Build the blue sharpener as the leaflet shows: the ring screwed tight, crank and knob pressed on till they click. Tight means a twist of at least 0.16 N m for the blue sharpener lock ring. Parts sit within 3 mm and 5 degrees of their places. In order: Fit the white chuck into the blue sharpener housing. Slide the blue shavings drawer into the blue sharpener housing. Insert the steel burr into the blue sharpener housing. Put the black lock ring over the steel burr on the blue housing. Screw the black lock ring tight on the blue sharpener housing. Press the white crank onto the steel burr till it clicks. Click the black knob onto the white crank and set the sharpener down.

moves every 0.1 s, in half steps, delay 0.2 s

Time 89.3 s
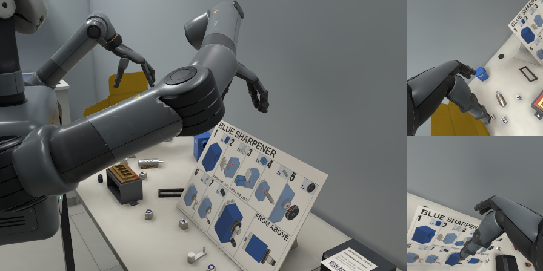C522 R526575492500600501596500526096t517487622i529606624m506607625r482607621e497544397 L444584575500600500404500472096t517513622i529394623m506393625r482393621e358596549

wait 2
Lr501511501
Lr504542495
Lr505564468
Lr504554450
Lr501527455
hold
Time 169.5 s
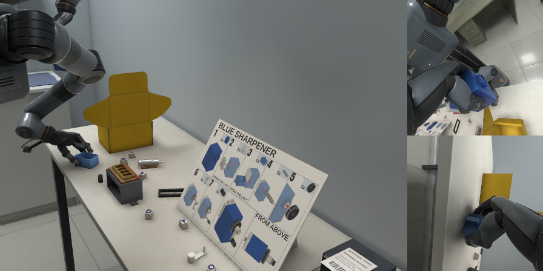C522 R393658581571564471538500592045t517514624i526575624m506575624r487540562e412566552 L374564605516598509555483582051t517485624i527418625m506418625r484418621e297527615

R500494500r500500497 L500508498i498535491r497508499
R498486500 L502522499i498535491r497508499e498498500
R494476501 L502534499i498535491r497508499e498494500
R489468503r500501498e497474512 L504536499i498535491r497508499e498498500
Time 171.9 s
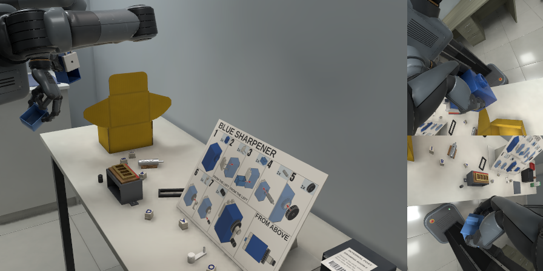C522 R377599545446584494578546457045t517514623i526575624m506575624r486543556e461530529 L375576605516598510555483582051t517485624i527418625m506418625r484418621e297529615

R547468534494568515500e538494410 Li498534491r497508499
R548468540492568517500e528490418 Li498534491r497508499
R548470547490568516500 Li498534491r497508499
R547472551488566516500 Li498534491r497508499
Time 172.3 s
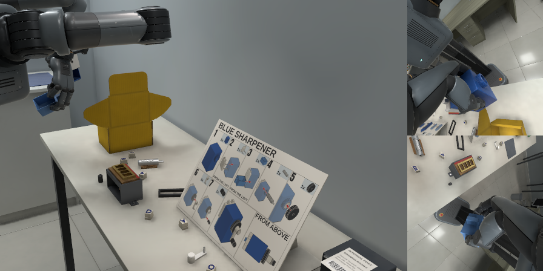C522 R387591553440577521539551423045t517514623i526575624m506575624r486543556e470528509 L375575605516598510555483582051t517485624i527418625m506418625r484418621e297529615

R546474556486566517500 Li498534491r497508499
R541476561482566516500 Li498534491r497508499
R534476566480566516500 Li498534491r497508499
R526478570479564518500 Li498534491r497508499
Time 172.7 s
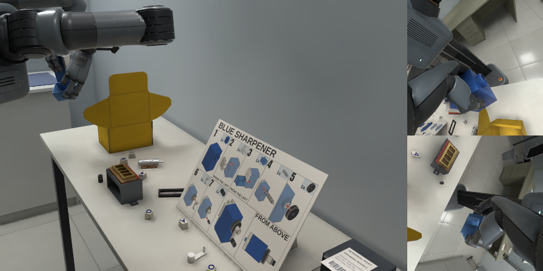C522 R397585566447574541489542410045t517514623i526575624m506575624r486543556e472528500 L375575605516598510555483582051t517485624i527418625m506418625r484418621e297529615

R516482572481558518500 Li498534491r497508499
R506486567482550516500 Li498534491r497508499
R500490551485538511500 Li498534491r497508499
R496494534492524508500e496500516 Li498534491r497508499
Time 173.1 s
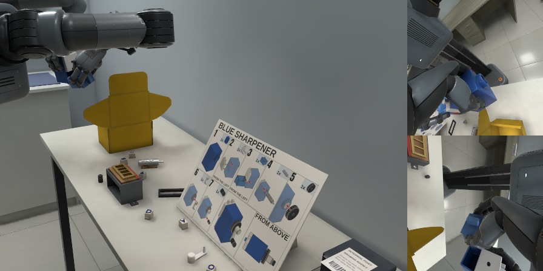C522 R402581582458575551446524419045t517514623i526575624m506575624r486543556e471530503 L375575605516598510555483582051t517485624i527418625m506418625r484418621e297529615

R496496517497512505500 Li498534491r497508499
Li498534491r497508499
Li498534491r497508499
Li498534491r497508499
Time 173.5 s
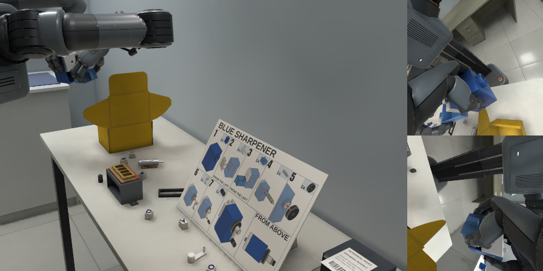C522 R401580587461576552436518425045t517514623i526575624m506575624r486543556e471530506 L375575605516598510555483582051t517485624i527418625m506418625r484418621e297529615

Li498534491r497508499
R498500500 Li498534491r497508499
R498502501502498500500 Li498534491r497508499
R495502503504496501500 Li498534491r497508499
R495502503504496501500 Li498534491r497508499
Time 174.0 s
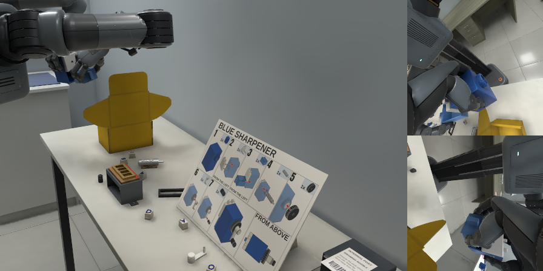C522 R401580587461576552436519425045t517514623i526575624m506575624r486543556e471530506 L375575605516598510555483582051t517485624i527418625m506418625r484418621e297529615

R495502505 Li498534491r497508499
R493502504 Li498534491r497508499
R491500504 Li498534491r497508499
R490500506 Li498534491r497508499
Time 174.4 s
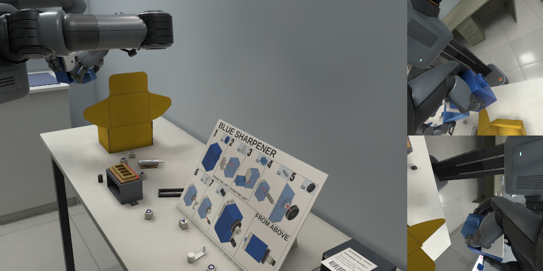C522 R400581588459575553438520424045t517514623i526575624m506575624r486543556e470531507 L375575605516598510555483582051t517485624i527418625m506418625r484418621e297529615

R490500506 Li498534491r497508499
R491500504 Li498534491r497508499
R491500504 Li498534491r497508499
R493500502 Li498534491r497508499
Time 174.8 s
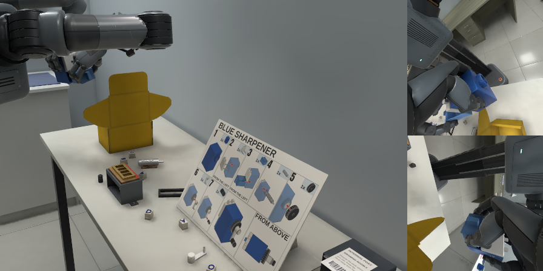C522 R398581589459575553438520424045t517514623i526575624m506575624r486543556e470532509 L375575605516598510555483582051t517485624i527418625m506418625r484418621e297529615

R495500503 Li498534491r497508499
R495500503 Li498534491r497508499
R496498501 Li498534491r497508499
R497498497 Li498534491r497508499
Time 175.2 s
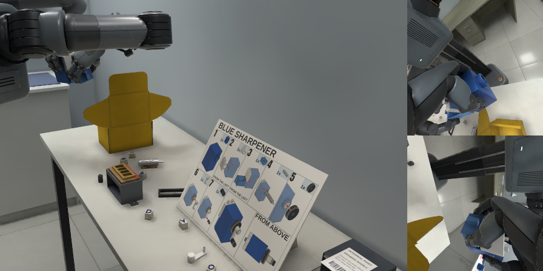C522 R397581590459575553438520424045t517514623i526575624m506575624r486543556e469532510 L375575605516598510555483582051t517485624i527418625m506418625r484418621e297529615

R497496495 Li498534491r497508499
R497496495 Li498534491r497508499
R495496497 Li498534491r497508499
R495498497 Li498534491r497508499
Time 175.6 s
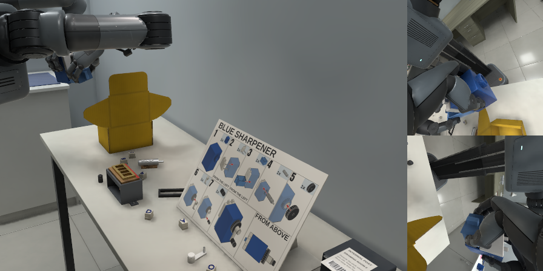C522 R396580590459575553438520424045t517514623i526575624m506575624r486543556e469532510 L375575605516598510555483582051t517485624i527418625m506418625r484418621e297529615

R496500499501498502500 Li498534491r497508499
R498500501501496502500 Li498534491r497508499
R497502503501494502500 Li498534491r497508499
R495502503501494502500 Li498534491r497508499
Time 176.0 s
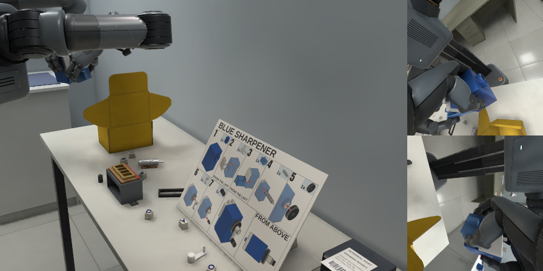C522 R396580590458574553438520424045t518514623i526575624m506575624r486543556e469532510 L375575605516598510555483582051t517485624i527418625m506418625r484417621e297529615

R495502503501494504500 Li498534491r497508499
R497502505501494504500 Li498534491r497508499
R497504505501494502500 Li498534491r497508499
R497504505503494503500 Li498534491r497508499
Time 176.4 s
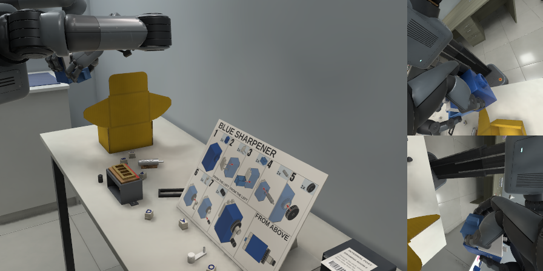C522 R395581591454572552441519421045t518514623i526575624m506574624r486543556e469534512 L375576605516598510555483582051t517485624i527418625m506418625r484417621e297529615

R497504505503492505500 Li498534491r497508499
R498502508503492505500 Li498534491r497508499
R498502508503494505500 Li498534491r497508499
R496504507501494504500 Li498534491r497508499
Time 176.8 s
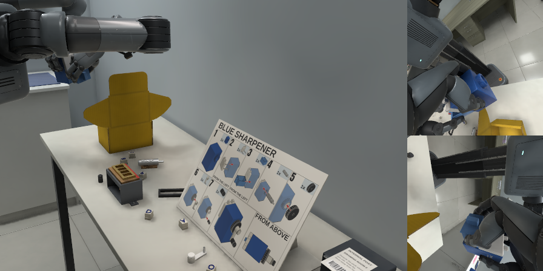C522 R394582592449570550445518419045t518514623i526575624m506574624r486543556e468536514 L375576605516598510555483582051t517485624i527418625m506418625r484417621e297529615

R495504505501494502500 Li498534491r497508500
R494502507 Li498534491r497508500
R490500506t501527495 Li498534491r497508499
R490500506 Li498534491r497508499
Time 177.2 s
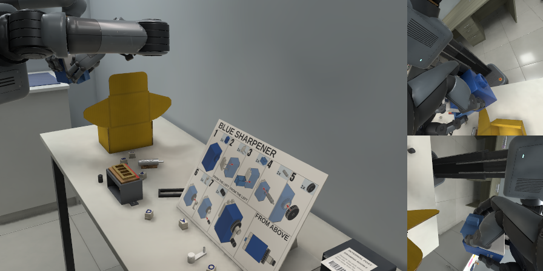C522 R393582594445568549448518417045t518514623i526575624m506575624r486543556e467537516 L375575605516598510555483582051t517485624i527418625m506418625r484417621e297529615

R490500506 Li498534491r497508499
R490500506 Li498534491r497508499
Li498534491r497508499
Li498534491r497508499
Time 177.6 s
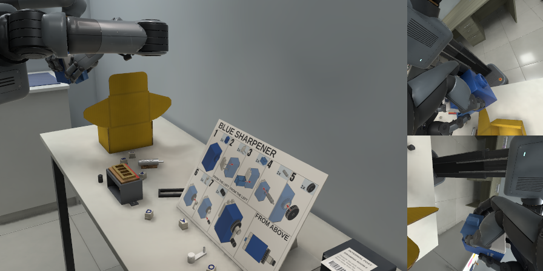C522 R391582595446568549448518417045t517514623i526575624m506575624r486543556e466538518 L375575605516598510555483582051t517485624i527418625m506418625r484417621e297529615

Li498534491r497508499
Li498534491r497508499
R498500500t501526495i499487498 Li498534491r497508499
Rt500513498i500494499m500493498 Li498534491r497508499
Rt500499500i500501500m500500501 Li498534491r497508499
Rm500501500 Li498534491r497508499
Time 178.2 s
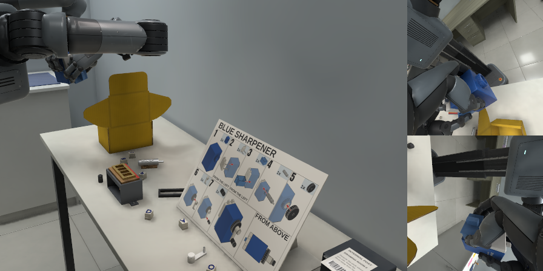C522 R391582596446568549448518417046t517513623i526575625m506575624r486543556e466538518 L375576605516598510555483582051t517485624i527418625m506418625r484417621e297529615

Rt500499500i500502500m500502500 Li498534491r496508499
Rt500499500i500502500m500502499 Li498534491r496508499
Rt500497500i500503500m500503500 Li498534491r496508499
Rt500492500i501509500m500510500r500498504 Li498534491r496508499
Rt500492500i501512500m500512500r500499505 Li498534491r496508499
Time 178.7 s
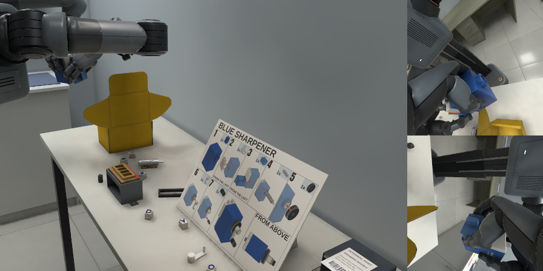C522 R391583596446568549448518417050t517511623i526578624m506577624r486543556e466538518 L375575605516598510555483582051t517485624i527418625m506418625r484417621e297529615

Rm500510500r500500506 Li498534491r496508499
Rt500498500r500499506 Li498534491r496508499
Rr500499505 Li498534491r496508499
Rr500499504 Li498534491r496508499
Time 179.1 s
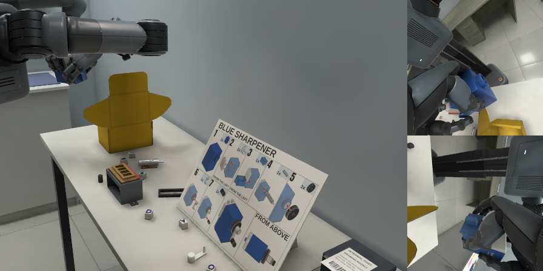C522 R391583596446568549448518417070t517503623i527589625m506589625r487542562e466538518 L375575605516598510555483582051t517485624i527418625m506418625r484417621e297529615

R503498497 Li498534491r496508499
R508498494 Li498534491r496508499
R517498488 Li498534491r496508499
R525498483t500502500i500499500m500499500 Li498534491r496508499
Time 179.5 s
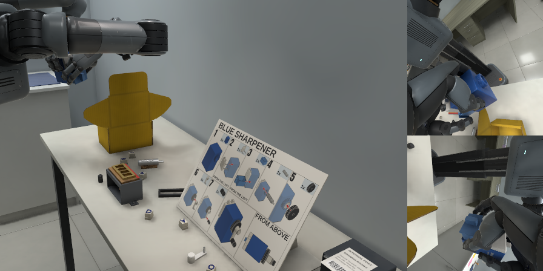C522 R391582595446568549448518417070t517503623i527590625m506590625r487541566e467537517 L375576605516598510555483582051t517485624i527418625m506418625r484417621e297529615

R530500485t500506500i499494500m500495500 Li498534491r496508499
R531502491 Li498534491r496508499
R527504498t500506500i499494500m500495500 Li498534491r496508499
R519508507t500505500i499495500m500495500 Li498534491r496508499
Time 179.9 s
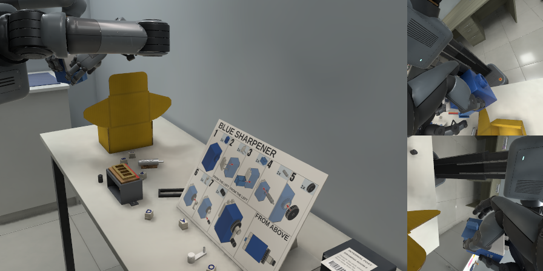C522 R397582593446568549448518417065t517506623i527587625m506587625r487541566e468537513 L375575605516598510555483582051t517485624i527418625m506418625r484417621e297529615

R514508512t500505500m500495500 Li498534491r496508499
R508506510t500507500i500497500 Li498534491r496508499
R503502505t500502500i500499500 Li498534491r496508499
Rt500507500i500496500m500496499 Li498534491r496508499
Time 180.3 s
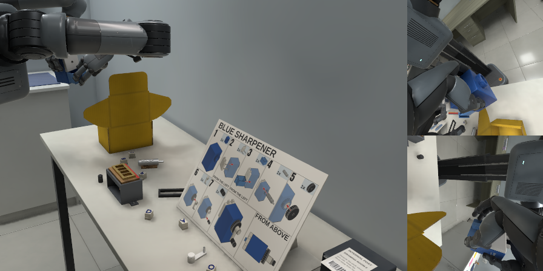C522 R401584594446568549448518417053t517512623i527581625m506581625r487541566e468538513 L375576605516598510555483582051t517485624i527418625m506418625r484417621e297529615

R500500498t500499500i500499500m500499500 Li498534491r496508499
Ri500501500m500501500 Li498534491r496508499
Ri500502500 Li498534491r496508499
R498500501m500501500 Li498534491r496508499
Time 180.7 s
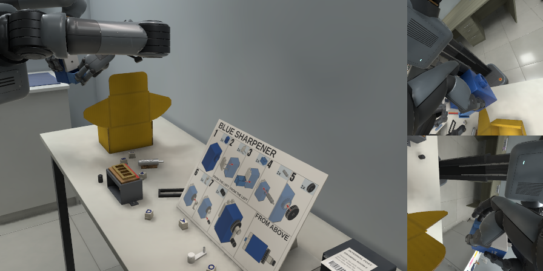C522 R401584594446568549448518417046t517516623i526578625m506578624r487541566e468538513 L375575605516598510555483582051t517485624i527418625m506418625r484417621e297529615

R493500504 Li498534491r496508499
R490500506 Li498534491r496508499
R488500505 Li498534491r496508499
R488500505 Li498534491r496508499
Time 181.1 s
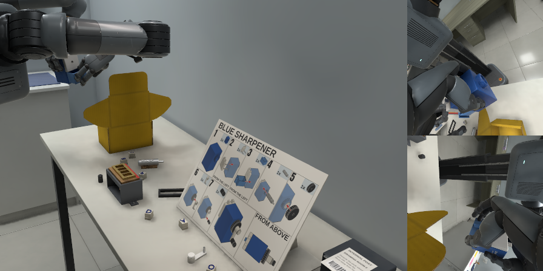C522 R400584595446568549448518417050t517514623i527580625m506580624r487541566e468538514 L375575605516598510555483582051t517485624i527418625m506418625r484417621e297529615

R490500506 Li498534491r496508499
R490500506 Li498534491r496508499
R490500506 Li498534491r496508499
R490500506 Li498534491r496508499
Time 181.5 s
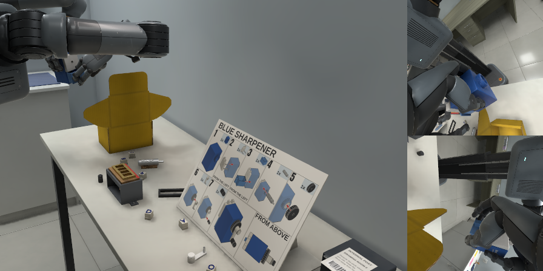C522 R398584597446568549448518417050t517514623i527580625m506580624r487541566e467538516 L375575605516598510555483582051t517485624i527418625m506418625r484417621e297529615

R490500506 Li498534491r496508499
R490500506 Li498534491r496508499
R490500506 Li498534491r496508499
R491500504 Li498534491r496508499
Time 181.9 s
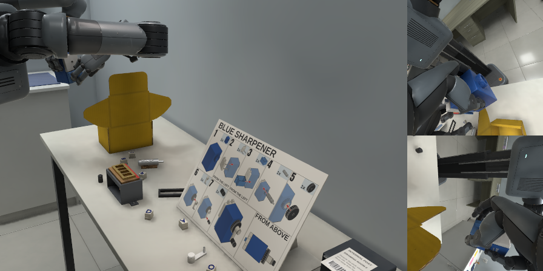C522 R396585598446568549448518417050t517514623i527580625m506580624r487541566e466539518 L375575605516598510555483582051t517485624i527418625m506418625r484417621e297529615

R489500503 Li498534491r496508499
R488500505 Li498534491r496508499
R490502506 Li498534491r496508499
R490502506 Li498534491r496508499
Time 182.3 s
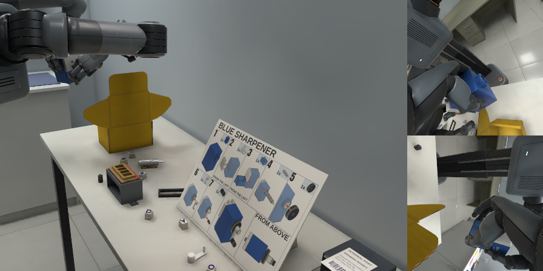C522 R394585599446568549448518417050t517514623i527580625m506580624r487541566e465539520 L375575605516598510555483582051t517485624i527418625m506418625r484417621e297529615

R490500508e496494509 Li498534491r496508499
R500500498 L500498498500500500500i498534491r496508499
R503496497 L500498498i498534491r496508499
R500498498 Li498534491r496507499
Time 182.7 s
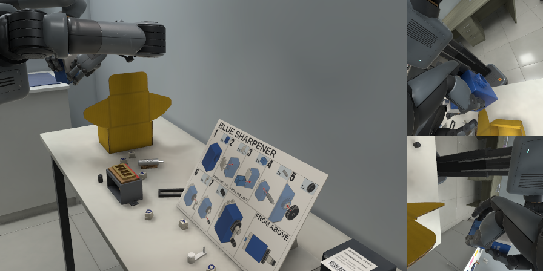C522 R393585601446568549448518417050t517514623i527580625m506580624r487541566e465538521 L375575606515598511555483582051t518485624i527418625m506418625r484418621e297529615

Li498534491r496507499
Li498534491r496507500
Li498534491r496507500
Rm500500501 Li498534491r496507500
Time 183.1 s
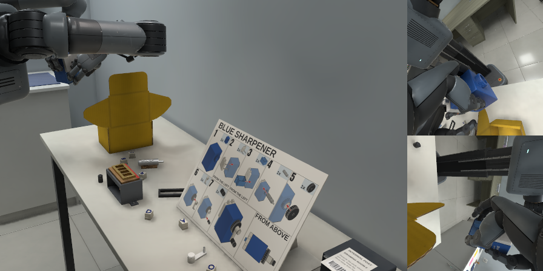C522 R393585600446568549448518417050t517514623i527580625m506580624r487541566e465538521 L375575605515598511555483582051t517485624i527418625m506418625r484418621e297529615

R505498495 Li498534491r496508499
R513496491 Li498534491r496508499
R519494480498506500500 Li498534491r496508499
R526492467494512501500i500499500m500500499 Li498534491r496507499
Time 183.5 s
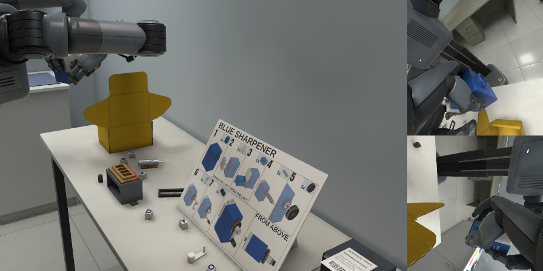C522 R394585600446568549448518417050t517514623i527580625m506580625r487541566e465538520 L375575605515598510555483582051t517485624i527418625m506418625r484418621e297529615

R530490454487524501500 Li498534491r496507499
R531490442481538502500 Li498534491r496507499
R532492436474550504500 Li498534491r496507500
R532496438470558505500 Li498534491r496507500
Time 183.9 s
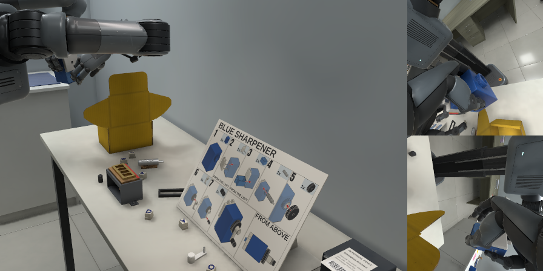C522 R400583592453571552436513424049t517514623i527579625m506580624r487541566e470535507 L375576606516598510555483582051t517485624i527418625m506418625r484418621e297529615

R532506444468560505500 Li498534491r496507500
R536516453468562505500 Li498534491r496508499
R540526462470564507500 Li498534491r496508499
R545534468470564507500 Li498534491r496508499
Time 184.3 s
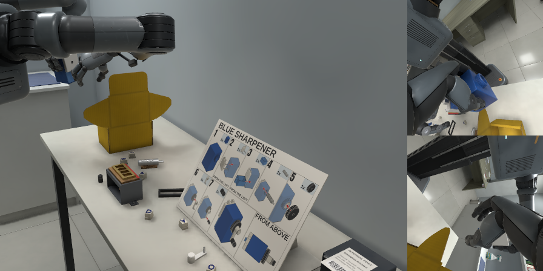C522 R408584579474582551409497458049t517514623i526579625m506580624r487541566e473529487 L375575605516598510555483582051t517485624i527418625m506418625r484417621e297529615

R549544475469562507500 Li498534491r496507499
R554554482471562508500 Li498534491r496507499
R560562490471564508500 Li498534491r496507499
R563570497473564508500 Li498534491r496507500
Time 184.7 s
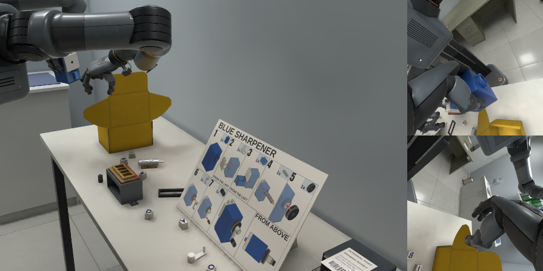C522 R419593572491592539401487508049t517514623i526579625m506580624r487541566e471526475 L375575605516598510555483582051t517485624i527418625m506418625r484418621e297529615

R567580504475564508500 Li498534491r496507500
R570586509475564508500 Li498534491r496507500
R570592515478562507500 Li498534491r496508499
R571596519482560506500 Li498534491r496508499
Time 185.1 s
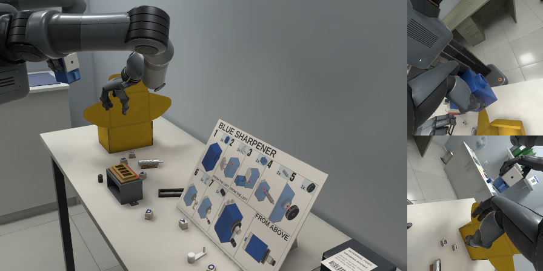C522 R434609571500598522418487556049t517514623i526579625m506580624r487541566e471529474 L375575605516598510555483582051t517485624i527418625m506418625r484417621e297529615

R571596523485556504500 Li498534491r496508499
R570596527485552503500 Li498534491r496507499
R563590530487546501500 Li498534491r496507499
R555580530491540502500 Li498534491r496507499
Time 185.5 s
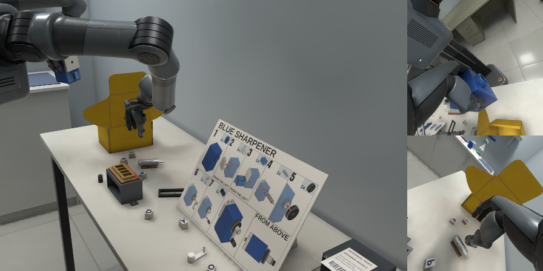C522 R450631575501600507452494587049t517514623i526579625m506580624r487541566e472537482 L375575605516598510555483582051t517485624i527418625m506418625r484418621e297529615

R541562524496530501500 Li498534491r496507500
R527542517496518499500 Li498534491r496507500
R514520510498510500500 Li498534491r496507500
R505506503 Li498534491r496508499
